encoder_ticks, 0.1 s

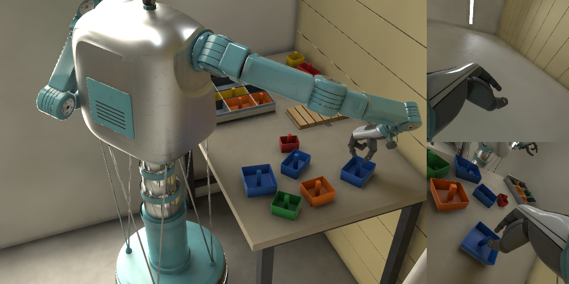R joints 49 76 -69 44 132 -88 -130, 312 -593 87, 1 1 -100, 7 100 1, 11, tips 15 28 124, 15 66 125, 7 44 74. L joints -48 -2 12 139 -6 36 17, 305 269 291, 99 -1 -10, -11 0 -99, 11, tips 15 -29 124, 15 -65 125, 6 -44 74. Torso joints 358. Base. Camera -900 -946 1107, 62 48 -62, 59 -81 -3
2600,2910,1263,2549,3550,1048,571,11,15,28,124,15,66,125,7,44,74,1506,2025,2186,3629,1979,2453,2245,11,15,-29,124,15,-65,125,6,-44,74,358,0,0,2048

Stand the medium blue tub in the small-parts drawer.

2597,2912,1262,2557,3547,1058,575,11,15,29,124,15,65,125,7,44,74,1506,2025,2186,3629,1978,2453,2245,11,15,-29,124,15,-65,125,6,-44,74,358,0,0,2048
